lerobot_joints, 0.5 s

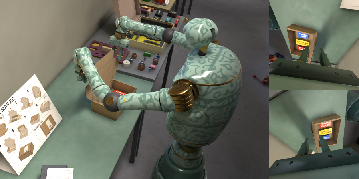R joints 81 29 -61 69 123 -116 -15, 586 -173 1025, -1 30 -95, -100 0 1, 34. L joints 72 17 -40 67 114 -133 -5, 588 132 1025, -2 -31 -95, 100 1 -2, 34. Torso joints 349. Base. Camera -161 1378 2115, 29 -74 -61, -89 -43 11
{"right_j1.pos": 80.6, "right_j2.pos": 28.9, "right_j3.pos": -61.2, "right_j4.pos": 68.5, "right_j5.pos": 122.6, "right_j6.pos": -115.6, "right_j7.pos": -15.4, "right_grip.pos": 31, "left_j1.pos": 71.8, "left_j2.pos": 16.6, "left_j3.pos": -40.0, "left_j4.pos": 66.8, "left_j5.pos": 113.7, "left_j6.pos": -133.3, "left_j7.pos": -4.7, "left_grip.pos": 31, "t1.pos": 349.0, "forward.pos": 0.0, "left.pos": 0.0, "turn_left.pos": 0.0}

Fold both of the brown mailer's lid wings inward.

{"right_j1.pos": 78.3, "right_j2.pos": 28.5, "right_j3.pos": -61.1, "right_j4.pos": 69.5, "right_j5.pos": 119.0, "right_j6.pos": -112.6, "right_j7.pos": -15.9, "right_grip.pos": 0, "left_j1.pos": 69.0, "left_j2.pos": 16.0, "left_j3.pos": -39.3, "left_j4.pos": 67.9, "left_j5.pos": 108.9, "left_j6.pos": -129.8, "left_j7.pos": -6.9, "left_grip.pos": 0, "t1.pos": 349.0, "forward.pos": 0.0, "left.pos": 0.1, "turn_left.pos": 0.0}
